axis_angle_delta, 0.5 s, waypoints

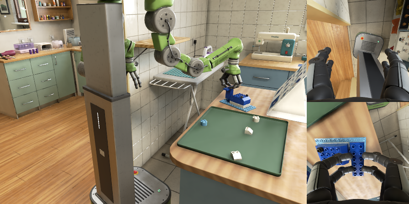R 550 -334 92, 0 0 -100, 16 99 0, 19, tips 18 -18 130, 18 17 131, -18 16 131, -18 -17 131. L 193 200 78, 0 0 -100, 18 -98 0, 126, tips 18 74 147, 18 -74 147, -18 -74 147, -18 74 147. Base. Camera -705 -986 549, 63 68 -38, 73 -69 -1

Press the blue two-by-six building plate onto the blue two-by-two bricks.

right position: 0.0 0.1 -0.3; gripper: 0.5; thumb: 0.0 0.9 -0.6; index: 0.0 -1.6 -0.8; middle: 0.0 -1.4 -0.7; ring: 0.0 1.4 -0.9
left position: 0.0 0.0 0.0
base: 0.0 0.0 0.0
